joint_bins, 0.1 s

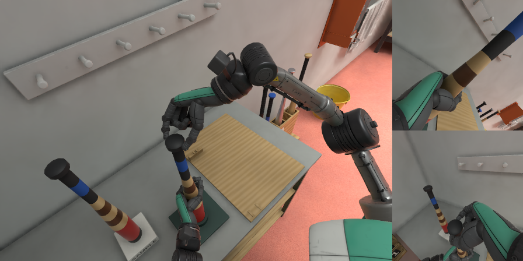R joints 137 20 -68 66 -74 77 -120, 539 58 491, -16 65 -74, 97 22 -1, 23, tips 14 22 124, 15 76 125, 6 43 74, -10 40 66, -21 39 59. L joints 54 52 -40 129 32 -33 120, 545 15 220, 21 -97 -11, -98 -21 -1, 0, tips 18 -52 118, 22 -61 122, 5 -41 108, -12 -88 122, -39 -108 100. Torso joints 143. Base. Camera 265 175 839, 57 -35 -75, -63 -77 -11

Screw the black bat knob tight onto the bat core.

142 125 115 139 111 136 173 20 128 132 127 128 124 127 128 128 128 128 128 128 128 128 128 128 128 128 128 128 128 128 0 128 128 128 128 128 128 128 128 128 128 128 128 128 128 128 128 128 128 128
